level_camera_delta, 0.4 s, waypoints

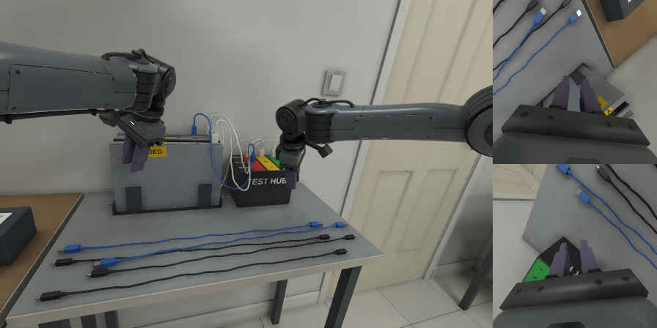R 166 278 642, 20 94 27, -38 32 -87, 24. L -248 217 526, -32 94 12, -80 -33 50, 24. Base. Camera 405, 3 35 94, 100 -10 0

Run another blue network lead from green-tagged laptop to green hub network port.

R541548475480471464500 L445582442463529520500 B500500500
